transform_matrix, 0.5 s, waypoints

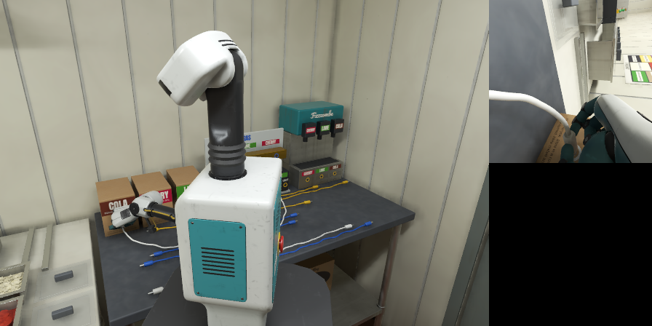R 590 -520 45, 47 -54 -70, 75 66 0, 4, tips 19 33 107, 19 59 108, 6 45 62, -10 43 56, -22 42 51. Base. Camera -130 497 753, 18 -92 -35, -98 -19 0
matrix: -0.463 0.752 0.470 0.590 0.523 0.659 -0.540 -0.520 -0.716 -0.004 -0.698 0.045; gripper: 0.004; thumb: 0.019 0.033 0.107; index: 0.019 0.059 0.108; middle: 0.006 0.045 0.062; ring: -0.010 0.043 0.056; little: -0.022 0.042 0.051
base: 0.000 0.000 0.000

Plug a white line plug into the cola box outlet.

matrix: -0.462 0.752 0.470 0.592 0.523 0.659 -0.541 -0.523 -0.716 -0.004 -0.698 0.046; gripper: 0.000; thumb: 0.020 0.047 0.099; index: 0.021 0.046 0.100; middle: 0.006 0.045 0.063; little: -0.021 0.041 0.051
